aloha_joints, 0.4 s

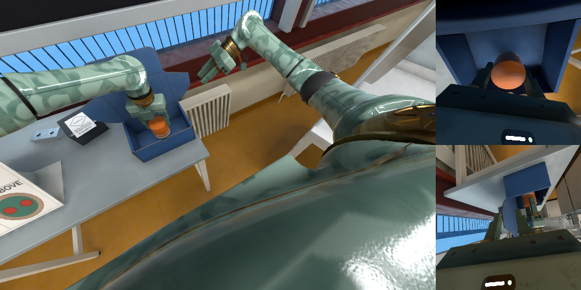R joints 55 43 -36 76 129 -95 -35, 566 -232 1033, 15 76 -63, -98 17 -3, 30. L joints 97 1 -112 66 125 -84 68, 519 -9 946, 0 1 -100, -33 -94 -1, 63. Torso joints 368. Base. Camera 113 -34 1387, 42 -25 -87, -50 -86 0
[1.691, 0.020, -1.951, 1.153, 2.174, -1.472, 1.187, 0.58, 0.969, 0.748, -0.624, 1.332, 2.256, -1.660, -0.619, 0.27, 0.368, 0.000, 0.000, 0.000]

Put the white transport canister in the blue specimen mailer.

[1.609, 0.001, -1.967, 1.104, 2.095, -1.413, 1.153, 0.49, 1.269, 0.576, -0.758, 1.031, 2.365, -1.958, -0.550, 0.27, 0.368, 0.000, 0.000, 0.000]
